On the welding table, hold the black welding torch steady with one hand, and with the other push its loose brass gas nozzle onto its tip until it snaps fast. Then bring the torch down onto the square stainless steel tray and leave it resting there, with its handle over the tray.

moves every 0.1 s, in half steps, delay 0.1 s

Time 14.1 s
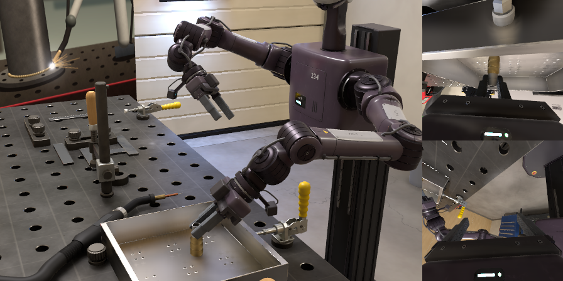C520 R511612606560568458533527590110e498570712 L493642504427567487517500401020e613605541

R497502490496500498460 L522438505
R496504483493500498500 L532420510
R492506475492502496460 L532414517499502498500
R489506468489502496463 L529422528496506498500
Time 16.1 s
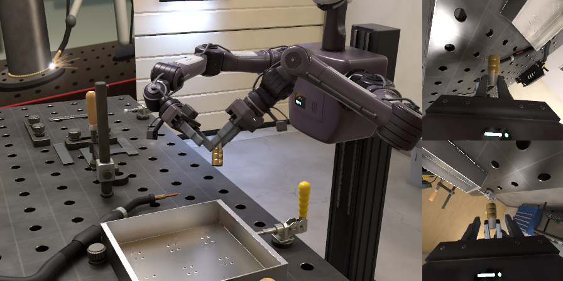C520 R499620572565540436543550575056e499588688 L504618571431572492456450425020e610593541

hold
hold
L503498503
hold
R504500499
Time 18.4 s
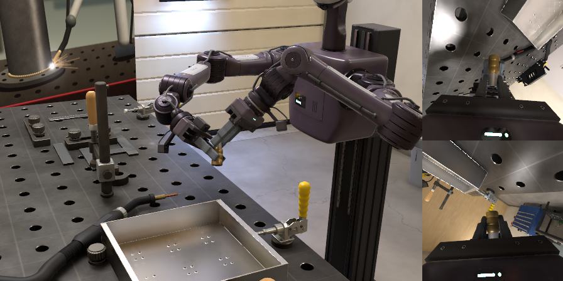C520 R507626564565539435543551574024e501592682 L504618571431572493456450425020e610593541

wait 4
L503498503499500498518
hold
L501498504500500500500
L501498504
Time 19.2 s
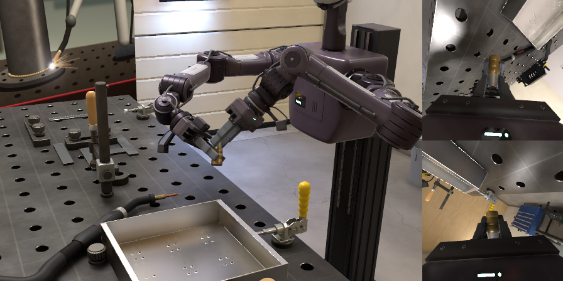C520 R507626564565539435543551574024e501592682 L504618571431572493456450425038e610593541

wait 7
L501498504
hold
hold
L500498503
L503496503500500500510
L511486504e506490501
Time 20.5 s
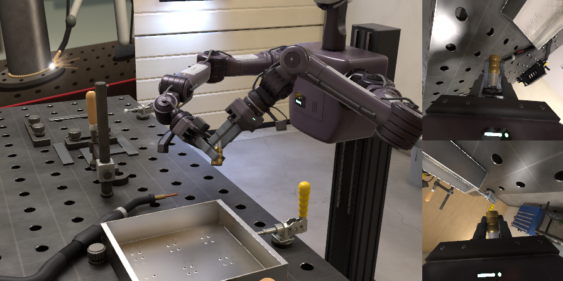C520 R507626564565539435543551574024e501592682 L504618571431572493456450425038e610593541

R501498504 L522474505e518478500
R495492512 L540458508e531464503
R485486523 L552446509e538460505
R471480540498502501500 L542452510495504497500e521466506
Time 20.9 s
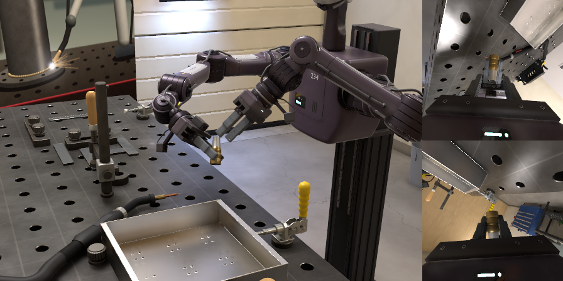C520 R505624566565539435543551574024e501592684 L512610572431572492456450425048e617586541

R459476554498504504500 L522472505488508492500e499470506
R460484562498506510500 L491496502484512487500e472468507
R471498563497510518500 L470516499479516484500e457468507
R483512564496514524500 L462528498476518484500e448466512
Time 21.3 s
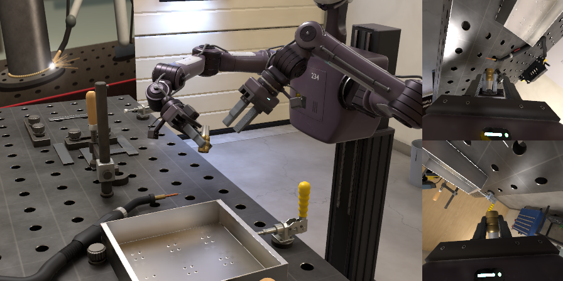C520 R497622578558543431543556571024e495590699 L511608572437577490445446436048e613579543

R491516565495518528500 L461528496473518483500e447464515
R496518563493518529500 L461528494473516483500e444464518
R496516563493518529500 L459528495476516484500e443464522
R496518563495518528500 L458528496476518484500e444464526
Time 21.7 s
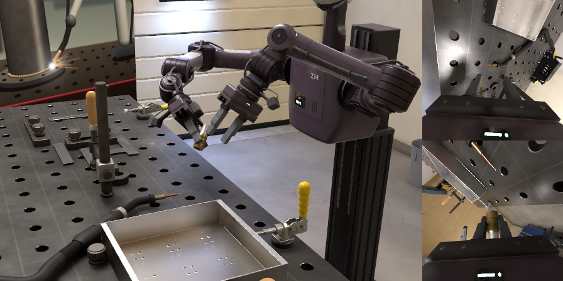C520 R495626592537550422539568562024e493591721 L502615570445582482430444455048e602571547

R494520565495518528500 L459528495473518483500e443464532
R493518563495518528500 L459528495473518483500e443464534
R493516563495518528500 L459526495476518484500e442464540
R493516563493518529500 L459526495476516484500e442468543
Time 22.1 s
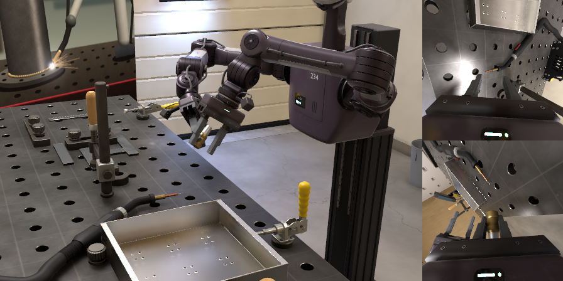C520 R493630606514552416531578554024e496592739 L492622569453584473418447477048e590562554

R493516563493518529500 L460526492476516484500e440472547
R494516565496520529500 L458526493474518485500e439482548
R496516563496520529500 L458526493474518485500
R495514559495518528500 L460526492476518484500
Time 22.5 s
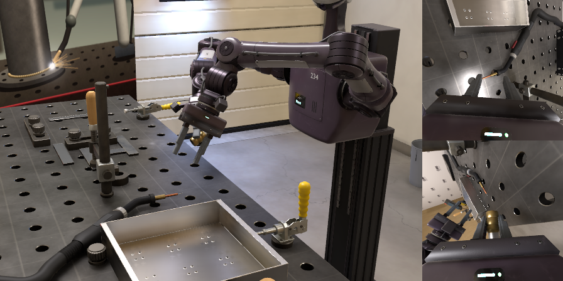C520 R492635622487548414518587546024e503595755 L481629567461584461409458500048e577558565

R493514555495516525500 L460526492475518482500
R496510542495512519500 L460528492474518485500
R499506527497508513500 L460528492474518485500
R502502512 L458526490476518484500
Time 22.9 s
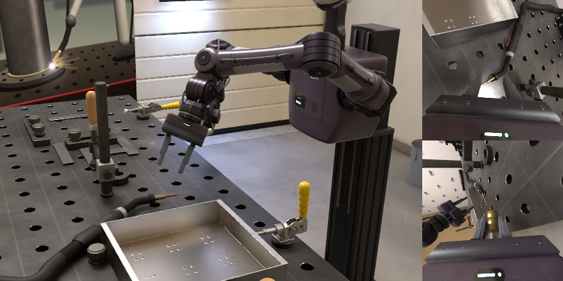C520 R490637630474544414511590542024e510598765 L472634565465580452406470518048e564561575

L458526490476516484500
L458526490476516484500
L458524493476518484500
L461522494476518486500
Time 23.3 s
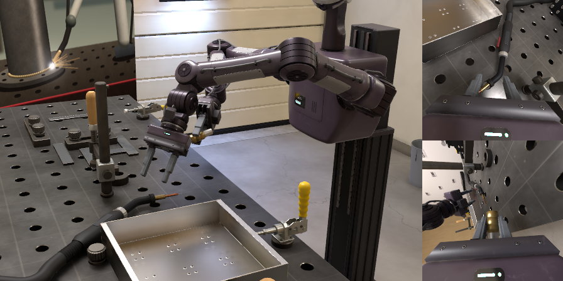C520 R490637630474544414511590542024e510598765 L461641563469574441407490536048e553567587

L466518494479516487500e463548543
L478512495485510492500e472544529
L489508496491506495500e483532517
L496502498
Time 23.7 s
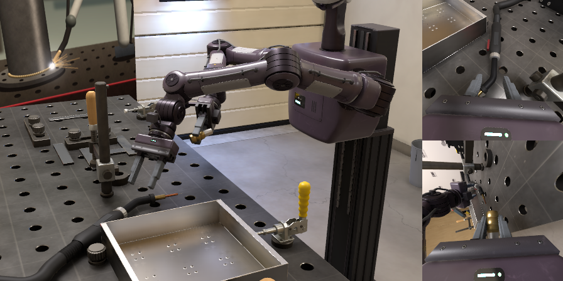C520 R490637630474544414511590542024e510598765 L456644563469570435410500543048e547575594

hold
hold
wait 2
R502498499 L506500498
R502498496 L506500495
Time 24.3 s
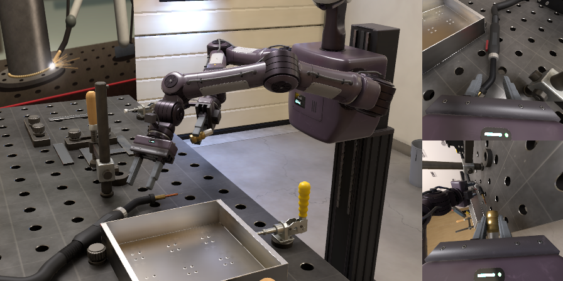C520 R490637630474544414511590542024e510598765 L456644562469570435410500543048e547575594

L506500495
hold
L504498499
hold
hold
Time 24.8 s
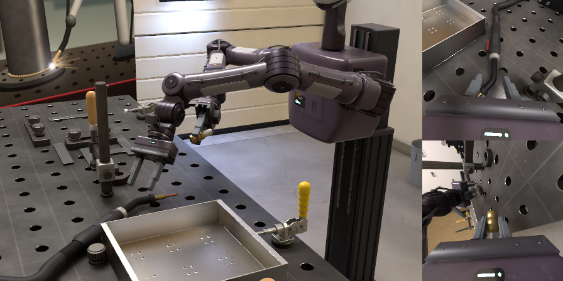C520 R490637630474544414511590542024e510598765 L456644562469570435410500543048e548575593

L504502499502506499500
L507506499503516497500e513496469
L509510498507524496500
L510516500509530495500e530500436
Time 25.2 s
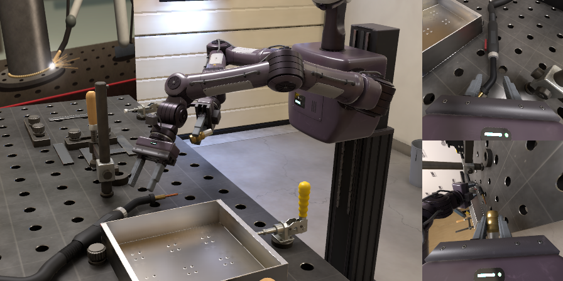C520 R490637630474544414511590542024e510598765 L457646562462573443417501555048e551573586

L510516500509532495500e530510433
L506520498509530495500
L495526491505522496500
L490530485503510497500
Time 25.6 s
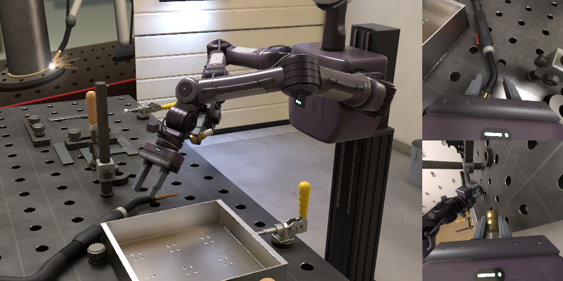C520 R490637629474544414511590542024e510598765 L457652561455576454429501570048e557574575

L489526486502504499500
L491516489e490528500
L498508494e496522498
Le498508501
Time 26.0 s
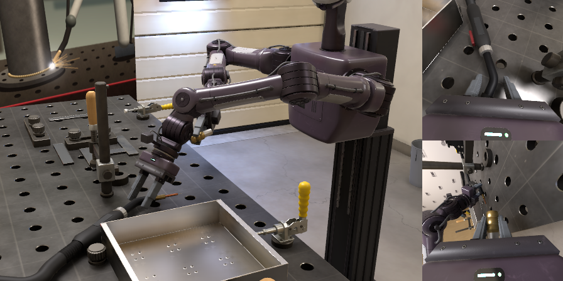C520 R490637629474544414511590542024e510598765 L454655559455577455430501571048e556579575

hold
hold
hold
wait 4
L503498500501500502460
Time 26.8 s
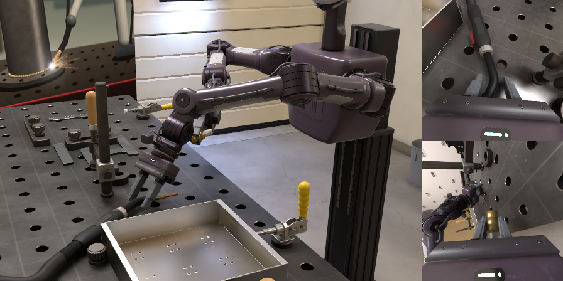C520 R490637630474544414511590542024e510598765 L455655559455577455430500571048e556578575

L503498500501500502460
L503498500500500500460
hold
L503500500500500500465
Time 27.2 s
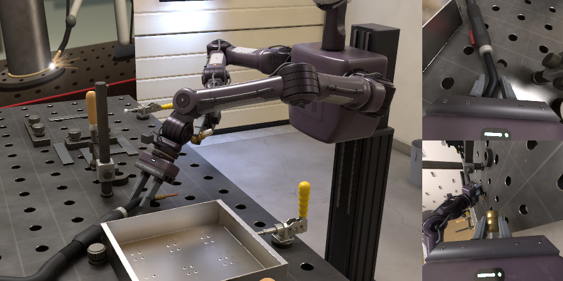C520 R490637629474544414511590542024e510598765 L454655559454577455430500571025e556578575

hold
hold
hold
hold
hold
